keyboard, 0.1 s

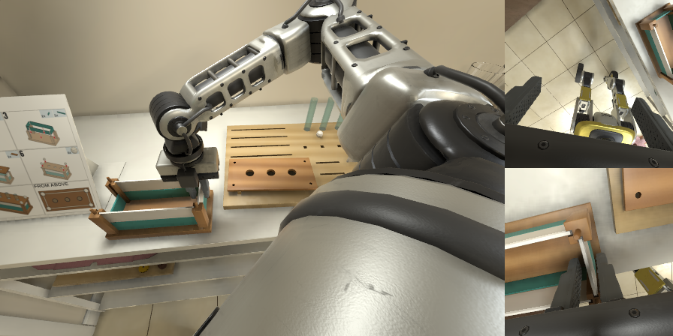R -125 388 271, 0 100 0, 100 0 8, 20. L -358 81 4, 0 100 0, 65 0 76, 110. Base. Head -49 48. Camera 1335, 0 74 67, 100 0 0

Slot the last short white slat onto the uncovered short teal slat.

R> d3 r8 w2 q1
